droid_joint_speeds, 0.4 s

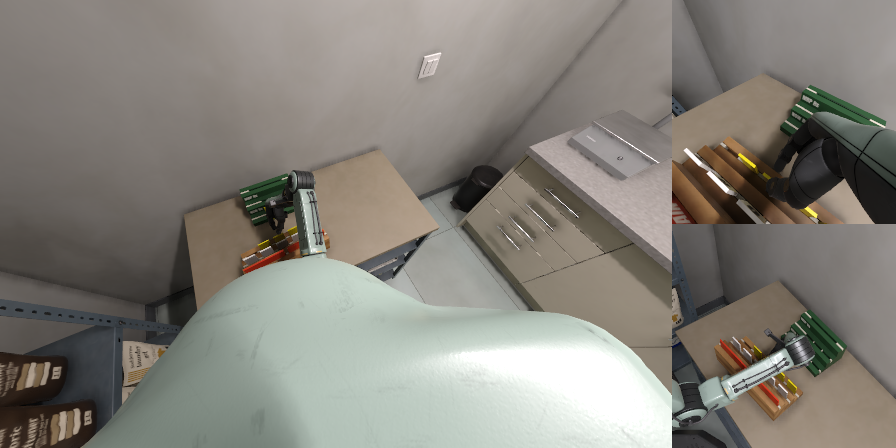R joints 7 16 93 30 -99 -14, 568 71 114, -41 27 -87, 86 43 -27, 2, tips 24 31 149, 27 60 147, 7 43 87, -12 40 81. Torso joints 786. Camera 93 -21 889, 46 -15 -87, -31 -95 0

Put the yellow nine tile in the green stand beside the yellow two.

[0.02, -0.17, 0.21, -0.07, 0.15, 0.39, 0.98, 0.000, 0.000, 0.000, 0.000, 0.000, 0.000, 0.000, 0.000, 0.000, 0.000, 0.000, 0.000, 0.000]
